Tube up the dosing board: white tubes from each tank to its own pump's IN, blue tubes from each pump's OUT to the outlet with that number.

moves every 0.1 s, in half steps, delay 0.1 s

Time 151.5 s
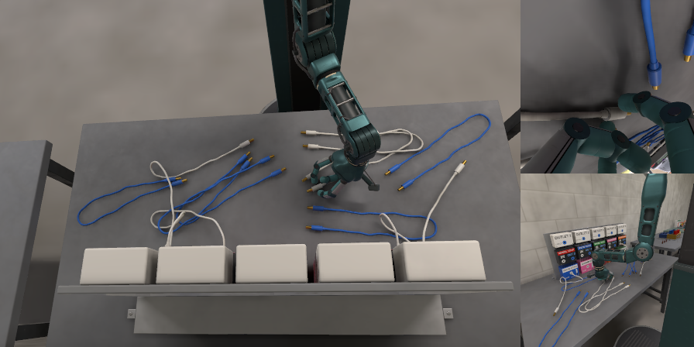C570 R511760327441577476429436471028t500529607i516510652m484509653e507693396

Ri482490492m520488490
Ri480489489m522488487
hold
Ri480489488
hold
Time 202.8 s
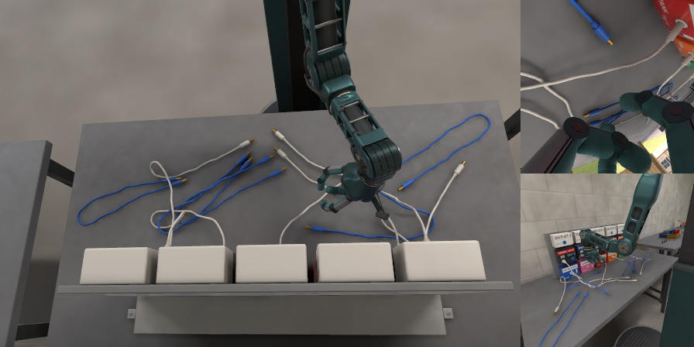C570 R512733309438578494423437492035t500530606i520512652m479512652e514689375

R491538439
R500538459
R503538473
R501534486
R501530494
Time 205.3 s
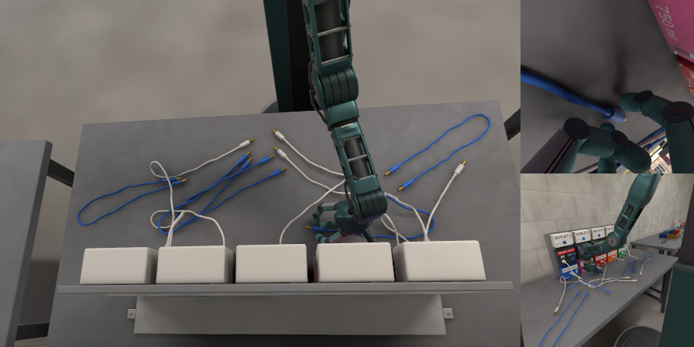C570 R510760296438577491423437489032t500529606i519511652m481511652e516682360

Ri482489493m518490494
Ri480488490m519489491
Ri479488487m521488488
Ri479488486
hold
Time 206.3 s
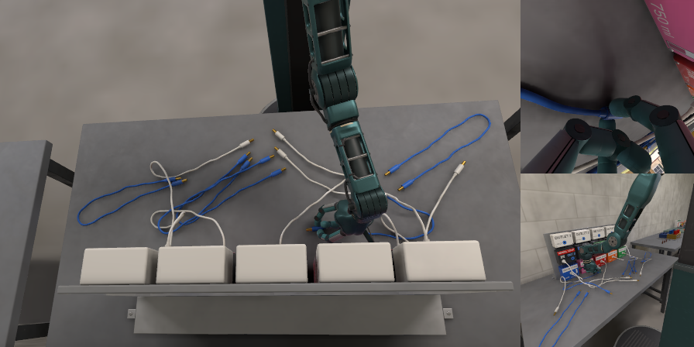C570 R510757296438578491423437489021t500529606i510506651m487507653e516683361

R500428500
R500432500
R498446500
R498470500
hold
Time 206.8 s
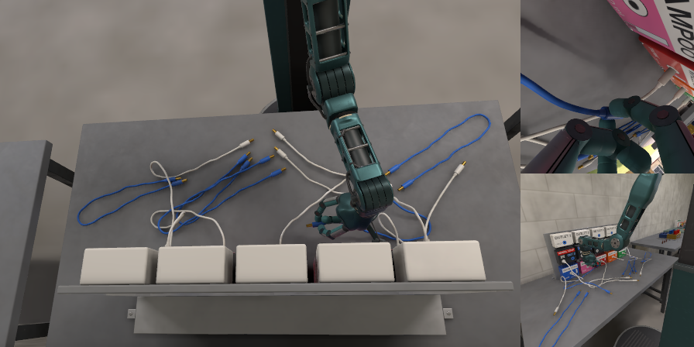C570 R510742296438578490423437489021t500529607i510506651m487508653e515684364

hold
hold
R505494515498510498500
R509486537497522494500
R513480561496534491500
R517474580496540489500
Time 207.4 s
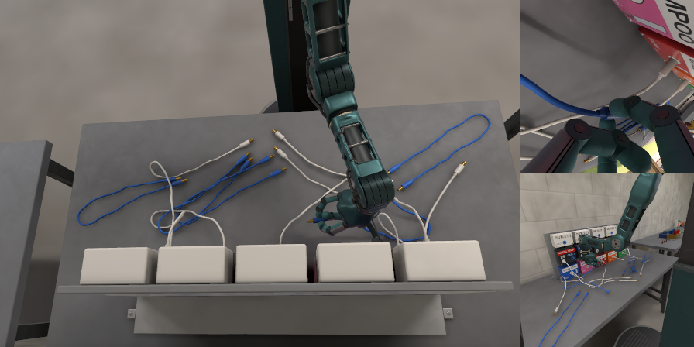C570 R510741299438578494422438495021t500529606i510506651m487508653e515685366

R525474599498542490500
R531478612501542496500
R536488617504538499500
R539498619504532501500
R538516617505524503500
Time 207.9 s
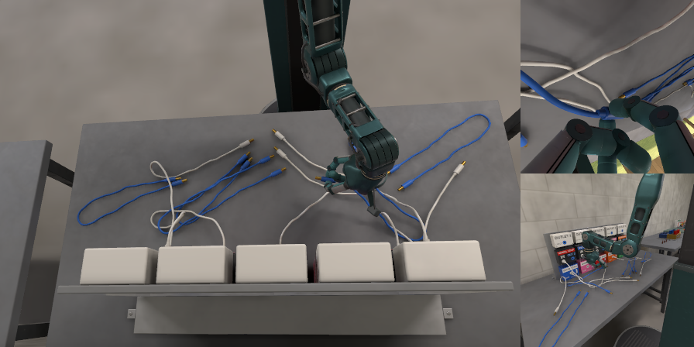C570 R518735329445582516422443526021t500529607i510506651m487508653e512691386

R536536607505518503500
R528560584505512503500
R519576559504508501500
R512578532
R506570511
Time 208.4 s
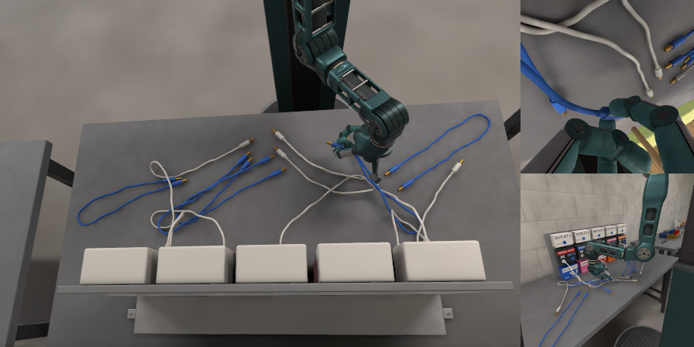C570 R526748351445580525427440534021t500529606i510506651m487508653e508693397

R500556500
R497540496
R497520496
R500506498
hold
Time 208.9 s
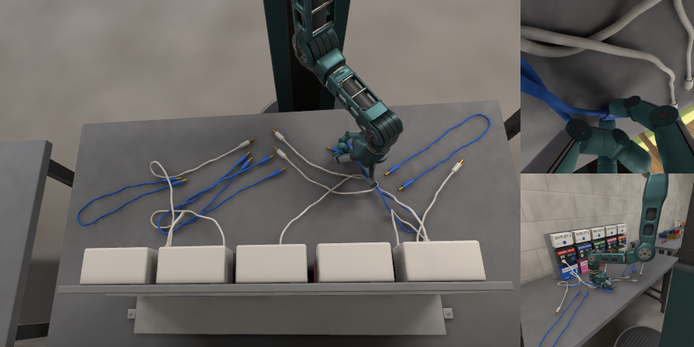C570 R526759351446580525427440534021t500529607i510506651m487508653e508693397

hold
Ri501501497m499500498
Ri512507498m487508499
Rm488507498
Ri512507497m487508499
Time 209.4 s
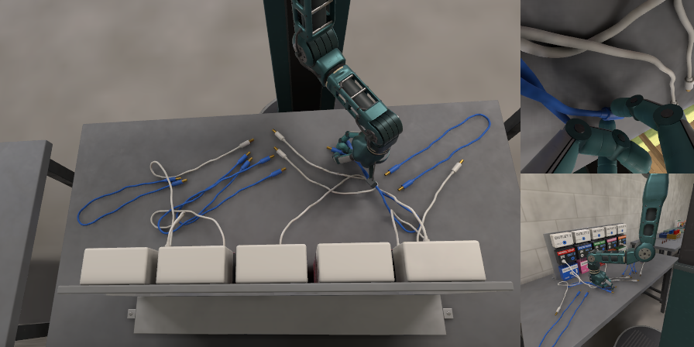C570 R526759351446580525427440534025t500529606i513508649m484509652e508693397

Ri506504501m498501501
Ri501501503m503498501
Ri498499504m506497501
hold
Ri497499501
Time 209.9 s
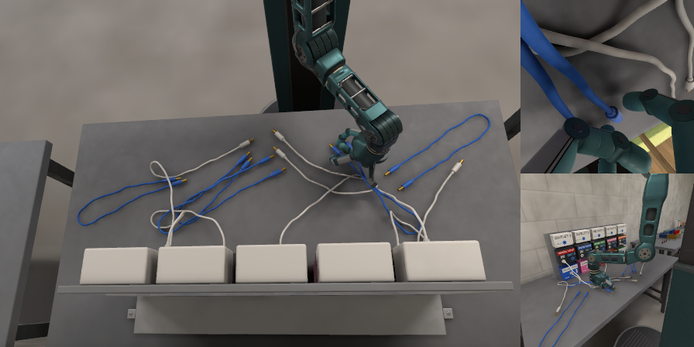C570 R526759351446580525427440534037t500530606i523513651m478513652e508693397

hold
hold
hold
hold
R500476502
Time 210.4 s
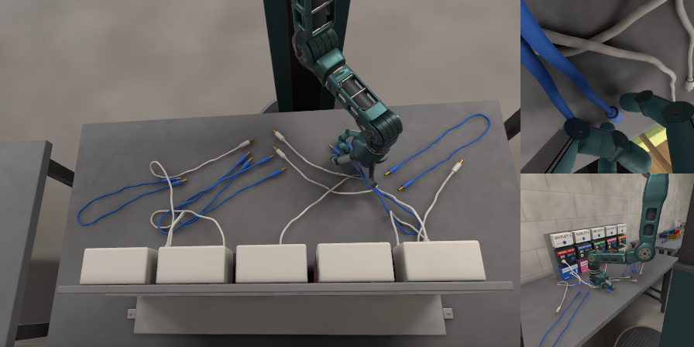C570 R526759351446580525427440534035t500529607i520512652m479512652e508693397

R498452500
R475430497502508502500
R446422494505516503500
R419426493505524505500
R402440490505530505500
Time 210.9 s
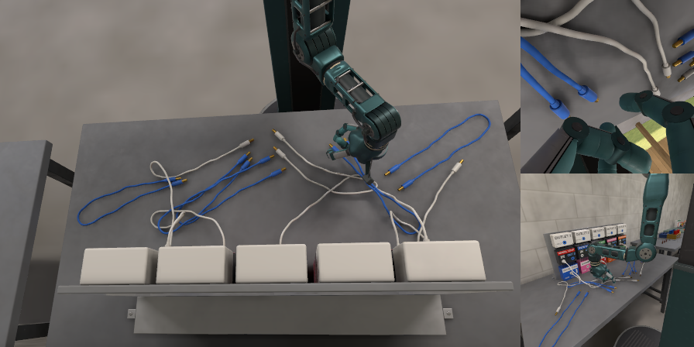C570 R519744350447580530430440538035t500529607i520512652m479512652e506693398

R396456489505532503500
R398470489503532504500
R405488491501530504500
R413506492499526504500
R429526493498520502500
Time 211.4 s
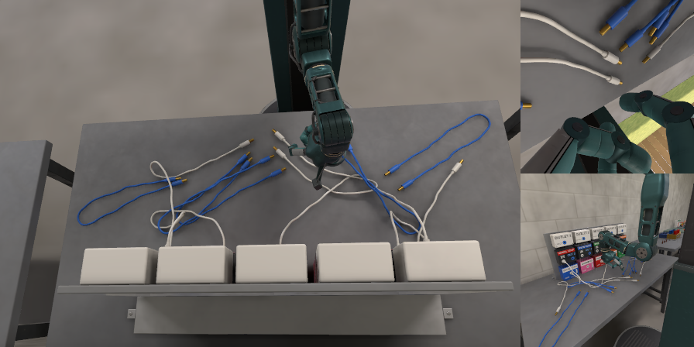C570 R497736349456578544443437553035t500530606i520512652m479512652e506693397

R448540495498514502500
R473546497498508502500
R494542499
R502526500
hold
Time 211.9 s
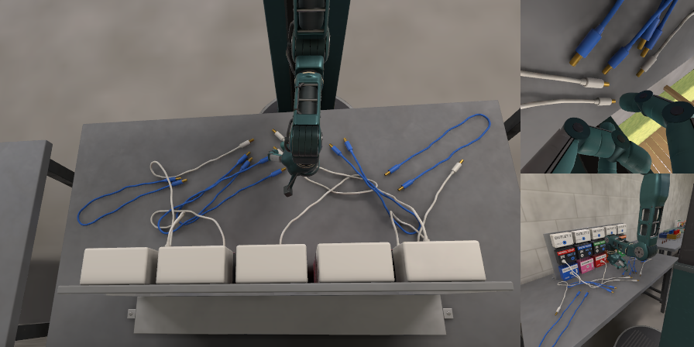C570 R486746348460578549450437560035t500529606i520512652m479512652e505693396

hold
hold
R497522507500494500500
R494544513500490502500
R494556513500492502500
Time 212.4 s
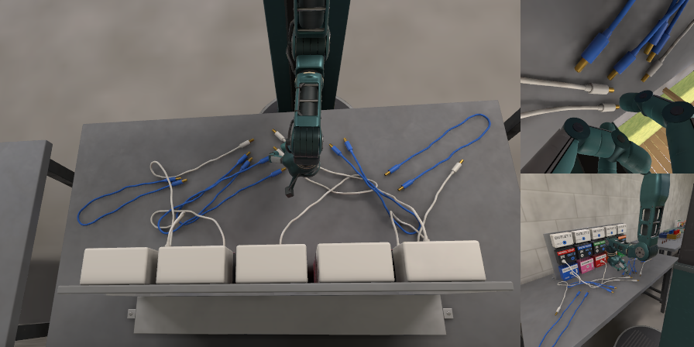C570 R485751349458578547448437558035t500529607i520512652m479512652e506693398

R497552505500496500500
R498540500
R500528500
R502514500
hold
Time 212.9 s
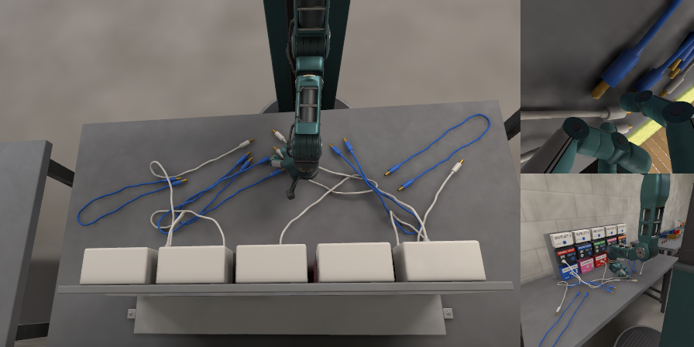C570 R485760350457577547448437557035t500529606i520512652m479512652e506693398

R500500500
hold
Ri491495501m508495500
Ri483490495m518490495
Ri482489494m519489494
Ri479488489m520488490
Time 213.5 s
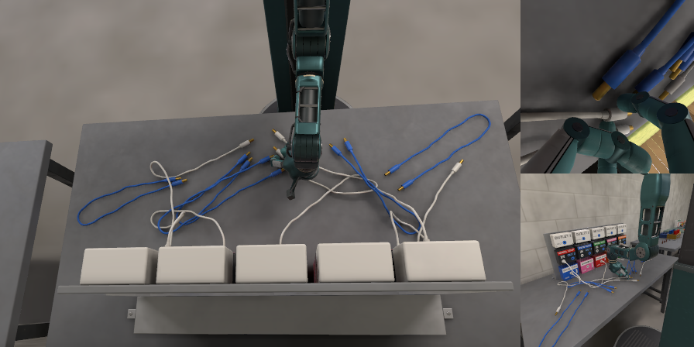C570 R485759350457577546448437557023t500529606i513508652m487507652e506693398

Ri479488487m521488487
Ri478487485m521488486
hold
hold
hold
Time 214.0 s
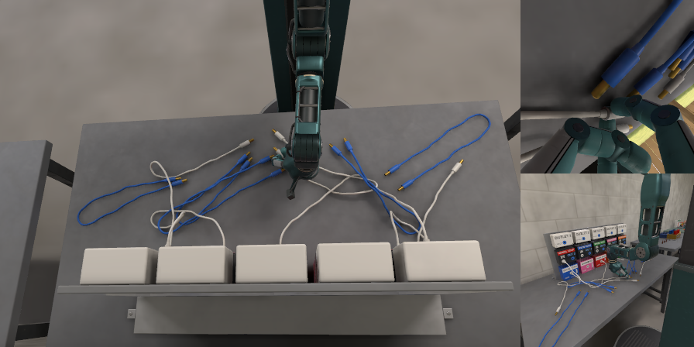C570 R485759350457577547448437557021t500529606i511507652m488507652e506693398

Rm521488487
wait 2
R502488498
R500470498
R500446500
R500430502
R500432502
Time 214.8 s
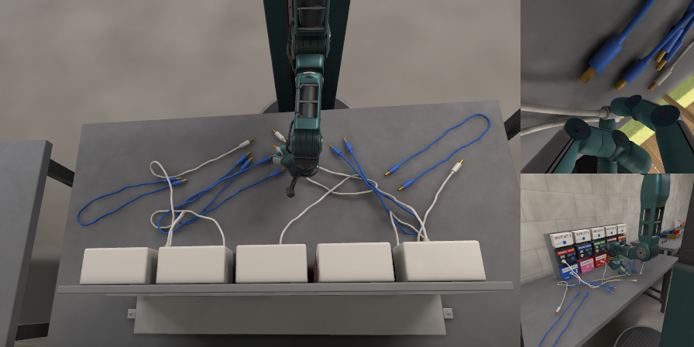C570 R485750350457578546447437557021t500529606i511507652m488507652e506693399

R500446502
R500470500
hold
hold
hold
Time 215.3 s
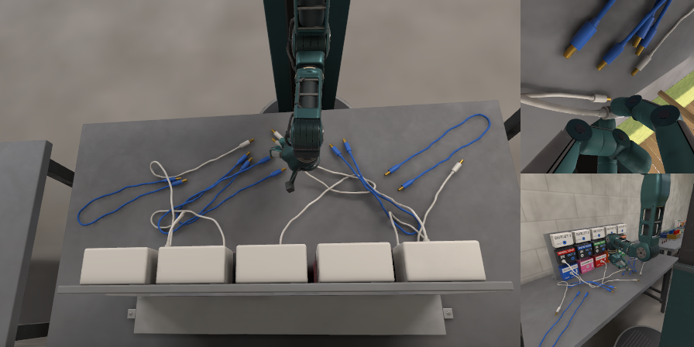C570 R485742350457578546447437557021t500529606i511507652m488507652e506693399

R503498493500484498500
R507496484499466496500
R512494477499450494500
R517492472501440494500
R520492468501432494500
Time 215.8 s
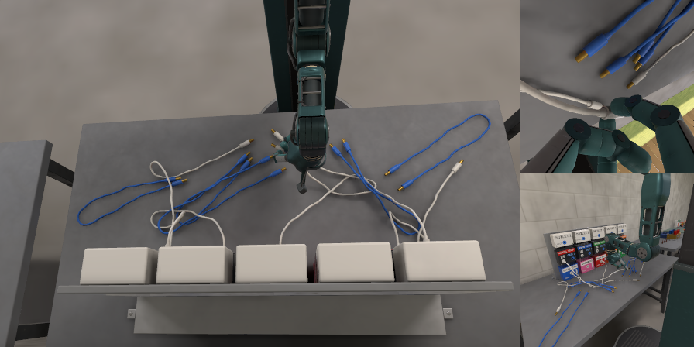C570 R486742346449579534433439542021t500529606i511507652m488507652e506693399

R522492463499428494500
R523492461497426494500
R523490461497426494500
R523492459497426496500
R524492457497426496500
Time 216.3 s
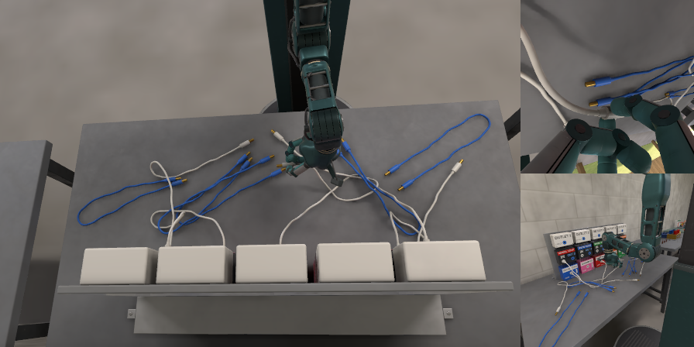C570 R492739335443582496419442492021t500529606i511507652m488507652e506693401

R526494454498426498500
R528494452498426498500
R531496449496426501500
R532498445496426501500
R535502438496426503500
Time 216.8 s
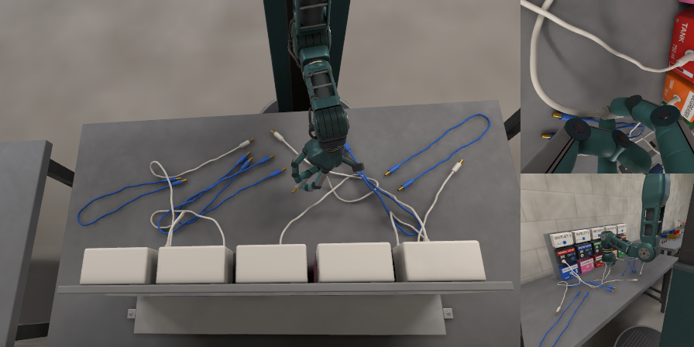C570 R500738321461581457444442441021t500529606i511506652m488507652e506693400

R536506434496426503500
R543514425496426503500
R546520418496430503500
R546528420498440502500
R541532427502454500500
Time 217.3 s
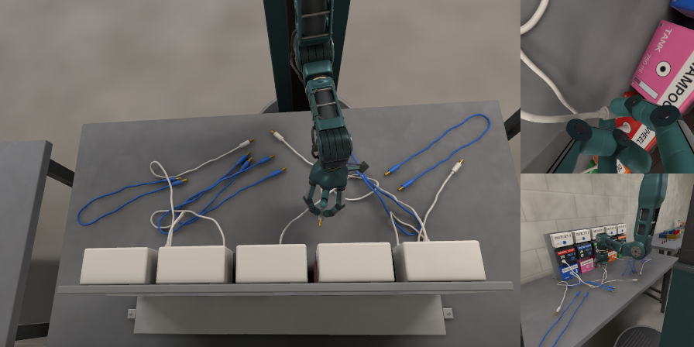C570 R511741303489579440485439422021t500529606i511506652m488507652e507692390

R533528439502472500500
R523522449500486500500
R515516463
R511510471
R507504482
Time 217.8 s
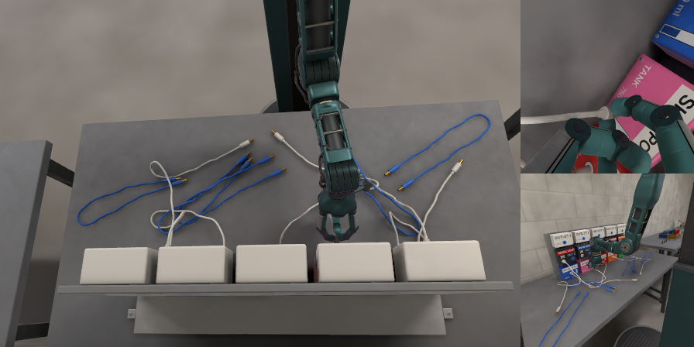C570 R518748288500580440500440420021t500529606i511506652m488507652e509689374

hold
R500500500
hold
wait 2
R500500500496504501500
R502502498490506500500
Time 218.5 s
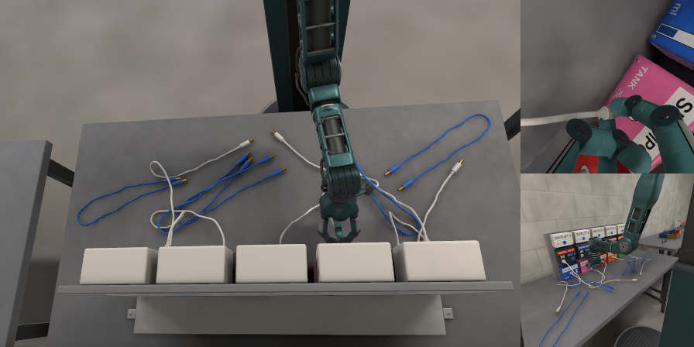C570 R518748287500580439500439420021t500529606i511506652m488507652e509689374

R503502495
R500500492496502501500
R500498490
R500500492
R500500492
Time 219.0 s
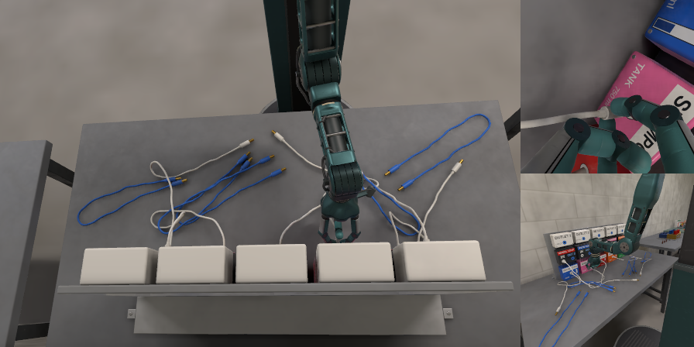C570 R519748286498577436498436423021t500529607i511506652m488507652e510689374

R500500490
R500500490
R500500492
hold
hold
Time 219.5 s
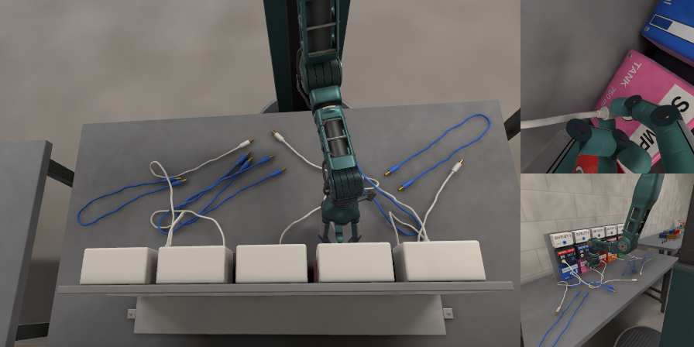C570 R519748283498577436498436423021t500529606i511506652m488507652e510688372

hold
R500498492
R499500486
R499500482
R499500484
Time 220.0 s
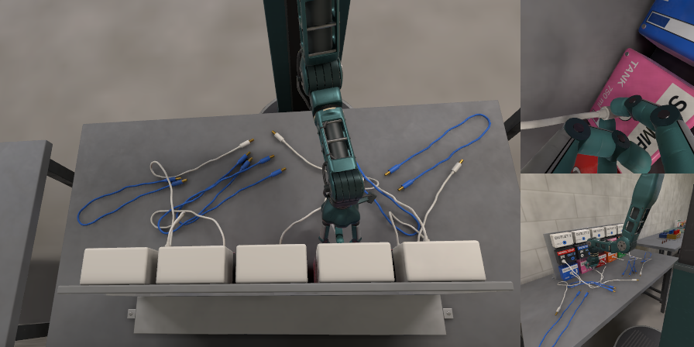C570 R519748281498577436498436423021t500529607i511506652m488507652e510687370

R500500490
hold
hold
Ri496498496m503498497
Ri512507498m488507499
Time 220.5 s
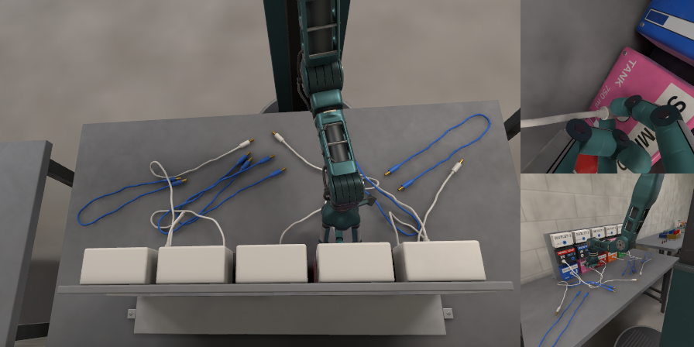C570 R519748281498577436498436423020t500529606i511506651m488507652e510687369

Rm488507498
Ri512507498m488507498
Ri506503502m495503501
Ri500500503m501500502
Ri498499503m503498502
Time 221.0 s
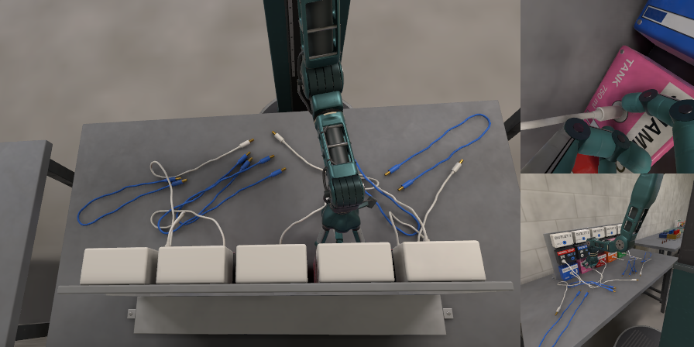C570 R519748279498577436498436423039t500529606i523513649m476514650e510687368

Ri497498501m503498501
Ri498499501m502499501
hold
hold
hold
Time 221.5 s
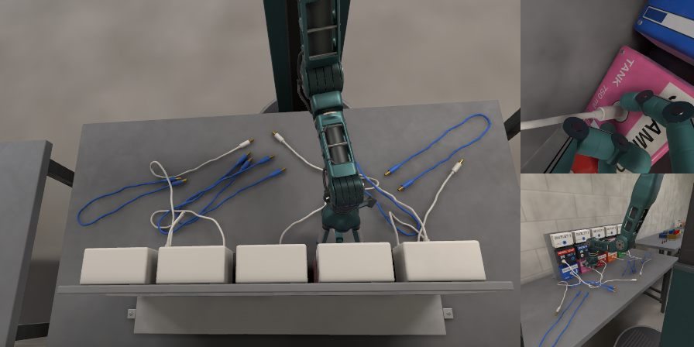C570 R519748280498577436498436423035t500529606i521512653m479512653e510687368

R500502512
R498504523
R500506531
R499504529
R499504518
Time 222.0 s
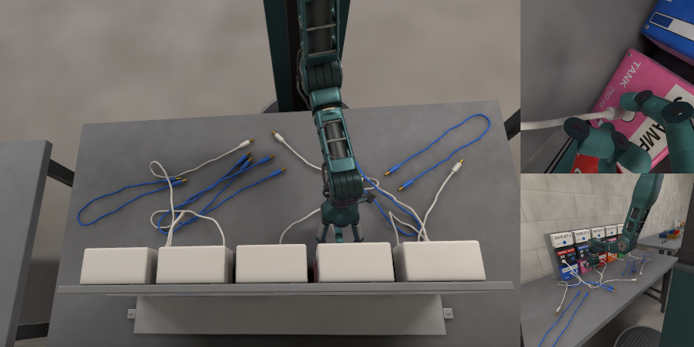C570 R518749284498577436498436423035t500529606i521512653m479512653e510689374

R499502506
hold
hold
hold
Ri491495500m509495500
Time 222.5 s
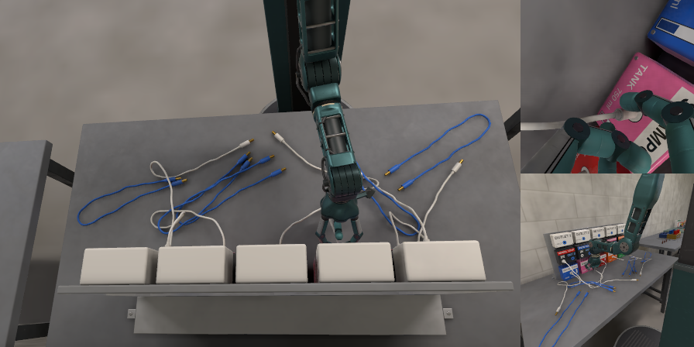C570 R518749286498577436498436423035t500529606i521512653m479512653e509689375

Ri478487489m522487489
Ri476486485m524486485
Ri479488485m520488485
Ri482490485m518489485
hold
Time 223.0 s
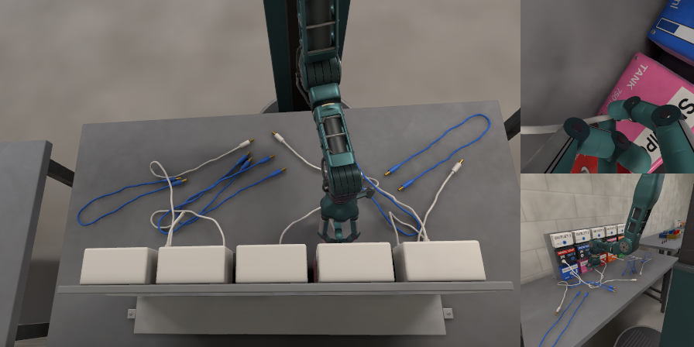C570 R518749286498577436498436423016t500529607i508505648m491505648e509689375

hold
hold
hold
hold
R500500490
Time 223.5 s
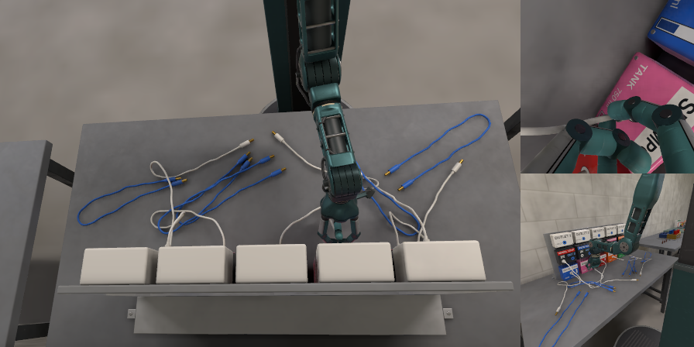C570 R518749286498577436498436423016t500529606i508505647m492505647e509689374

R500500480
R501500471
R500496467i479488482
R499494460i479488482m519489486
R499494451m521488482
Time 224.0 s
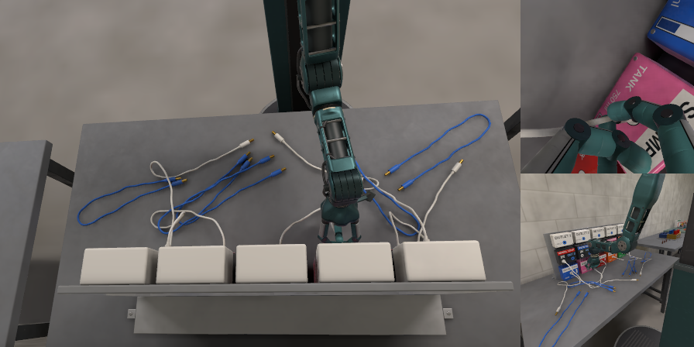C570 R518750284498578437498437422015t500529606i508505645m492504645e510687370

R499494451
hold
hold
R498492468
R499492482
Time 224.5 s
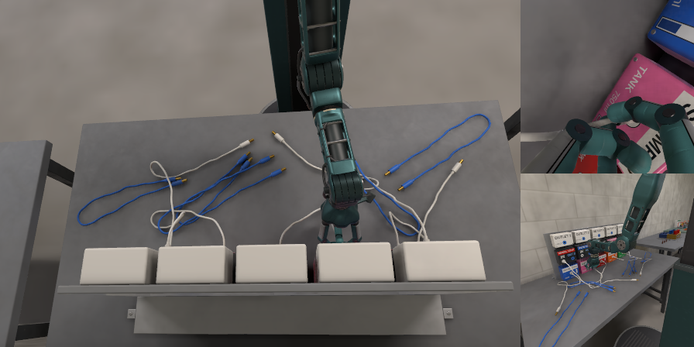C570 R519750283498578437498437422015t500529606i508505643m492504643e510687370

R499492492
R498492502
R499492506i479488483
R499492506
R501494506
